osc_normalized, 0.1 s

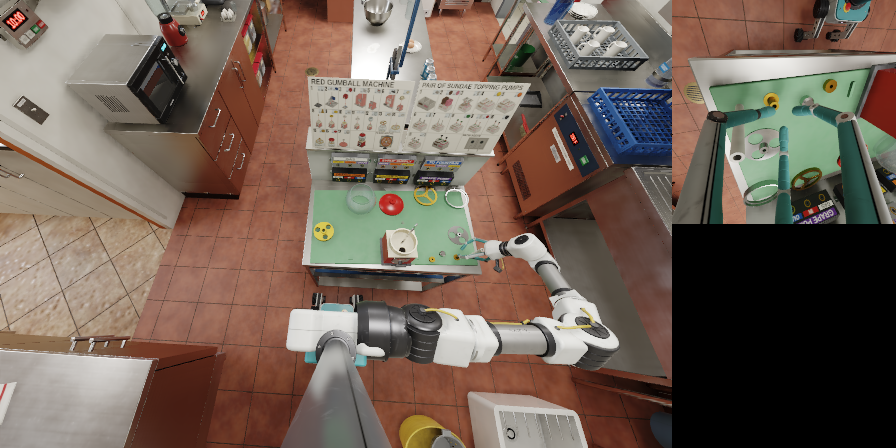R 373 -603 966, 17 30 -94, 49 80 34, 30, tips 0 -22 199, 19 10 200, -19 10 200. Base. Camera 31 -11 2025, 40 3 -92, 6 -100 -1

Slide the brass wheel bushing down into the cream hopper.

[0.003, -0.001, -0.005, 0.000, 0.000, 0.000, 0.66, 0.000, 0.000, 0.000, 0.000, 0.000, 0.000, 0.000, 0.000, 0.000, 0.000, 0.000, 0.000]
